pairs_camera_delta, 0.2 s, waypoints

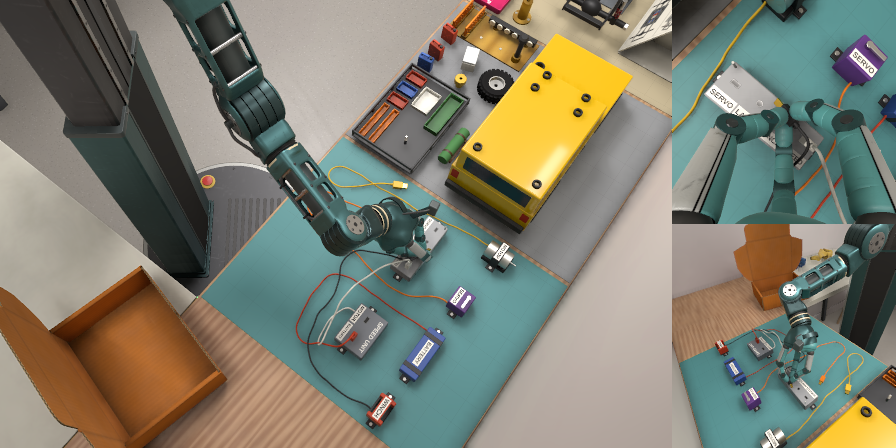R 170 50 1288, 56 42 71, -38 90 -23, 6, tips 0 -4 151, 14 8 152, -12 7 152. Base. Camera 2056, 0 -39 -92

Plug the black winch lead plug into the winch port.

position x=+0 y=-3 z=-7 grip=-6 thumb thumb_x=+0 thumb_y=+1 thumb_z=-1 index index_x=-6 index_y=-4 index_z=-3 middle middle_x=+6 middle_y=-3 middle_z=-3
